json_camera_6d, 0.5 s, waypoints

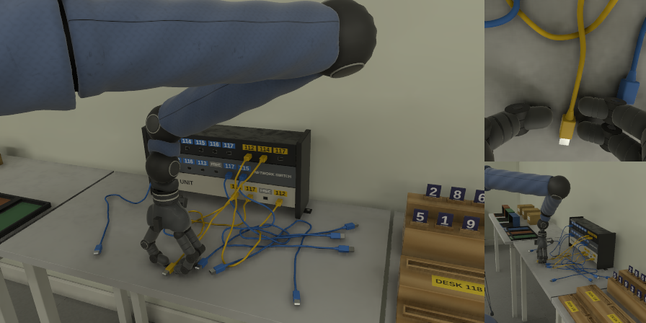R -170 259 994, 3 95 32, 91 10 -40, 26, tips 0 -25 158, 15 23 159, -15 24 160. Base. Camera 624, -4 -92 -39
{"arm": {"position": [-0.170, 0.259, 0.994], "rotation": [0.407, -0.309, 0.859, 0.913, 0.104, -0.395], "gripper": 0.026, "thumb": [0.000, -0.025, 0.158], "index": [0.015, 0.023, 0.159], "middle": [-0.015, 0.024, 0.160]}, "base": [0.000, 0.000, 0.000]}

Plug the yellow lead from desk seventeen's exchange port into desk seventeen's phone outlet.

{"arm": {"position": [-0.170, 0.262, 0.995], "rotation": [0.407, -0.308, 0.860, 0.913, 0.104, -0.395], "gripper": 0.017, "thumb": [0.000, -0.020, 0.159], "index": [0.015, 0.018, 0.160], "middle": [-0.015, 0.018, 0.160]}, "base": [0.000, 0.000, 0.000]}
